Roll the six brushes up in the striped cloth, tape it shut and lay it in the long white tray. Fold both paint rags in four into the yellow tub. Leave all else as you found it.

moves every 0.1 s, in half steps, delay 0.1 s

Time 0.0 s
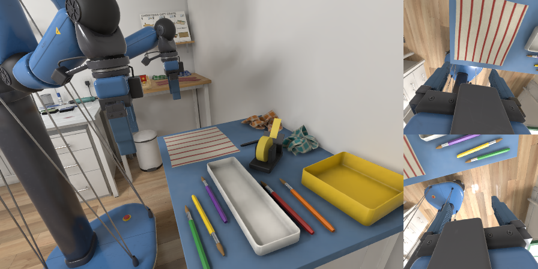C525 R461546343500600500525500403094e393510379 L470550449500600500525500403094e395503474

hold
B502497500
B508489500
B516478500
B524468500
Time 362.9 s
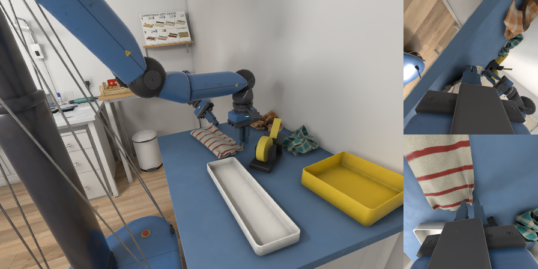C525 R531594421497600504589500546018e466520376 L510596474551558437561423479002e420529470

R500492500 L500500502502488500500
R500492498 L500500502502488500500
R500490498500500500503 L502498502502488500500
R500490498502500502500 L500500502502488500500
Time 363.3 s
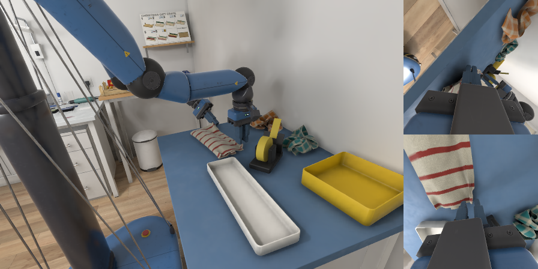C525 R531592421497600504589500546018e466520376 L510596474558559444562424484002e415531466

R500490498502500502504 L500500502500488500500
R497490496 L502500502500488500500
R497490496502500500500 L502498502502488502500
R498490498502500502500 L500498502502488502500
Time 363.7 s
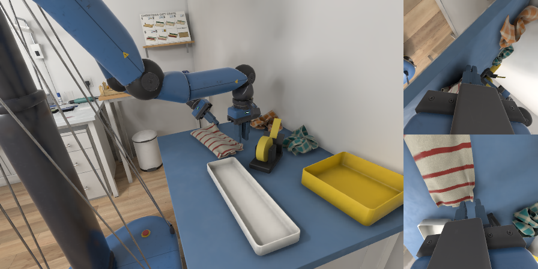C525 R530591420497600506589500546022e465521375 L510596475562560449564424488002e412532464

R497488496502500502505 L500500500502488500500
R499488494 L502500502502488500500
R497490495 L500500502502488500500
R495488497502500502500 L500500502502488500500
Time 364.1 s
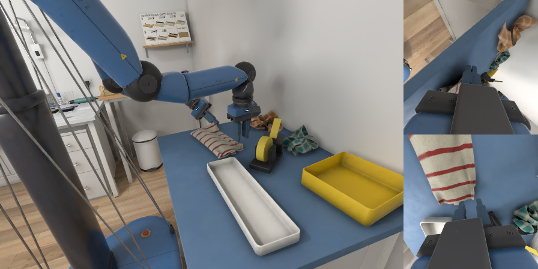C525 R530588419496600507589500546027e464521374 L511596475566561456565424493002e409532462

R495488495502500502504 L500500502500488500500
R495488495 L500498502500488502500
R495488495502500502503 L500500500502488502500
R495486495 L502500500502488500500
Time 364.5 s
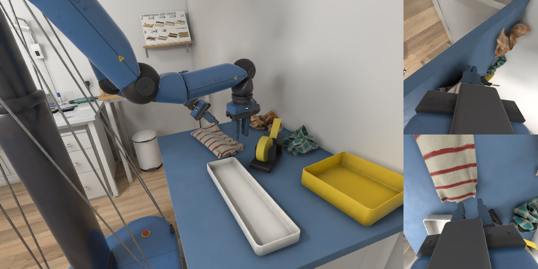C525 R529586418496600508589500546034e463522373 L511596476569562463566425498002e406533459

R494488493 L500500502502488500500
hold
R500498498 L500498500500498500500
hold
